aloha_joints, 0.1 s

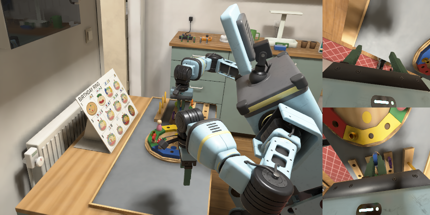R joints 130 43 -87 113 94 -94 -20, 484 -179 115, -1 0 -100, 100 1 -1, 9. L joints 148 79 -98 130 -79 97 -113, 391 353 150, 0 1 -100, 26 -96 -1, 80. Torso joints 249. Base. Camera 331 1111 781, 18 -88 -45, -98 -21 3
[2.581, 1.374, -1.719, 2.271, -1.376, 1.698, -1.971, 0.72, 2.264, 0.748, -1.522, 1.972, 1.648, -1.640, -0.351, 0.08, 0.249, 0.000, 0.000, 0.000]

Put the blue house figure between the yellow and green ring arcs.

[2.582, 1.375, -1.718, 2.272, -1.375, 1.699, -1.970, 0.72, 2.259, 0.564, -1.510, 1.778, 1.635, -1.644, -0.361, 0.00, 0.249, 0.000, 0.000, 0.000]
